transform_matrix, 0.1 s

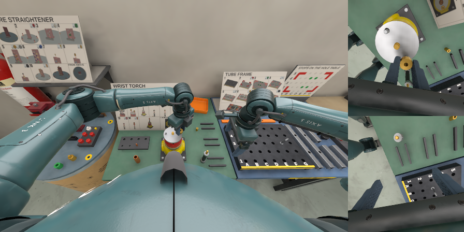R 345 -236 221, 0 0 -100, 100 -6 0, 104. L 414 -30 194, -1 0 -100, 71 -70 0, 24. Base. Head 0 49. Camera 107 0 645, 66 0 -75, 0 -100 0
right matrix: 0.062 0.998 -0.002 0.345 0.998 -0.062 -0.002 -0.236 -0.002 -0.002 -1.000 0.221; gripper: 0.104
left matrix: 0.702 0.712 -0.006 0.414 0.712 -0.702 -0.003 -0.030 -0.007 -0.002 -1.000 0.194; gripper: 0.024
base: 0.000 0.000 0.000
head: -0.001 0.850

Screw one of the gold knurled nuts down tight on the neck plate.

right matrix: 0.064 0.998 -0.002 0.345 0.998 -0.064 -0.003 -0.236 -0.003 -0.002 -1.000 0.221
left matrix: 0.703 0.712 -0.006 0.414 0.712 -0.703 -0.004 -0.030 -0.007 -0.002 -1.000 0.190; gripper: 0.000
head: -0.002 0.849
